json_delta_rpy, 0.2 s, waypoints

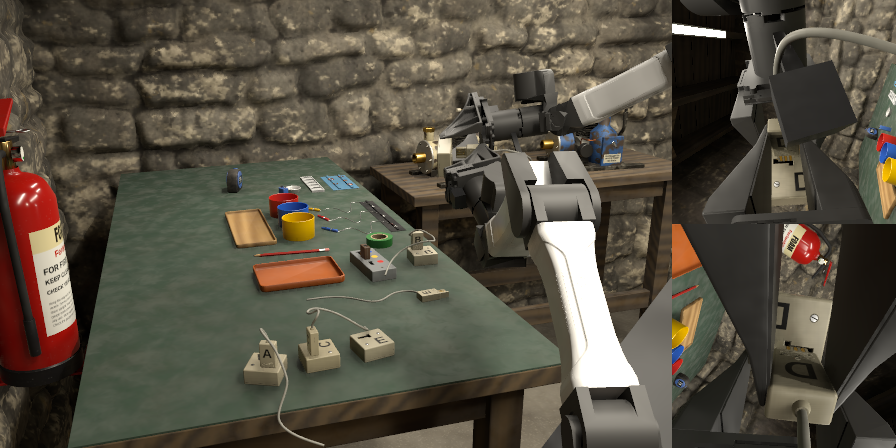R 538 -228 1098, 81 57 -13, -16 43 89, 54. L 467 -238 1094, 70 -60 38, 15 -40 -90, 24. Camera -67 871 1357, 59 -74 -31, -79 -62 -3

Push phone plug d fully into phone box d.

{"right": {"position": {"x": 0.1, "y": -0.1, "z": 0.0}, "rotation": {"roll": -0.2, "pitch": 0.1, "yaw": 0.2}, "grip": 0.66}, "left": {"position": {"x": 2.9, "y": -0.4, "z": 1.4}, "rotation": {"roll": -0.3, "pitch": -0.1, "yaw": 0.1}, "grip": 0.19}}
